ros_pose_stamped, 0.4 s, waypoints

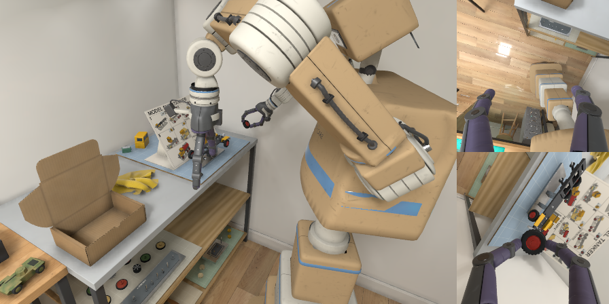R 339 -580 190, 67 -15 -72, 72 34 60, 37, tips 0 -26 145, 0 28 146. L 364 187 377, 0 0 -100, 0 -100 0, 126, tips 0 75 146, 0 -74 147. Base. Camera 230 708 690, 14 -88 -46, -98 -17 3
right_pose: {position: {x: 0.3389, y: -0.5802, z: 0.1901}, orientation: {x: 0.554, y: 0.745, z: 0.151, w: 0.339}}
right_gripper: {position: 0.0372}
right_thumb: {thumb_x: 0.0000, thumb_y: -0.0263, thumb_z: 0.1455}
right_index: {index_x: 0.0000, index_y: 0.0276, index_z: 0.1461}
left_pose: {position: {x: 0.3643, y: 0.1869, z: 0.3771}, orientation: {x: -1.000, y: 0.000, z: 0.001, w: 0.000}}
left_gripper: {position: 0.1261}
left_thumb: {thumb_x: 0.0000, thumb_y: 0.0746, thumb_z: 0.1460}
left_index: {index_x: 0.0000, index_y: -0.0740, index_z: 0.1466}
base: {forward: 0.0000, left: 0.0000, turn_left: 0.000}

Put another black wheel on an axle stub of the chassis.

right_pose: {position: {x: 0.3834, y: -0.5025, z: 0.1369}, orientation: {x: 0.666, y: 0.539, z: 0.322, w: 0.402}}
right_gripper: {position: 0.0228}
right_thumb: {thumb_x: 0.0000, thumb_y: -0.0119, thumb_z: 0.1410}
right_index: {index_x: 0.0000, index_y: 0.0040, index_z: 0.1383}
left_pose: {position: {x: 0.3647, y: 0.1872, z: 0.3769}, orientation: {x: -1.000, y: 0.000, z: 0.001, w: 0.001}}
